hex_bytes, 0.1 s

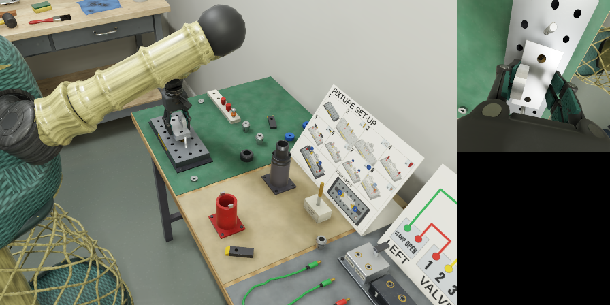R -193 968 1263, 0 100 -1, -90 -1 -44, 56. Camera 1894, 0 66 75, 100 0 0

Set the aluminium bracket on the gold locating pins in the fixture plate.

8047F9831800800800970
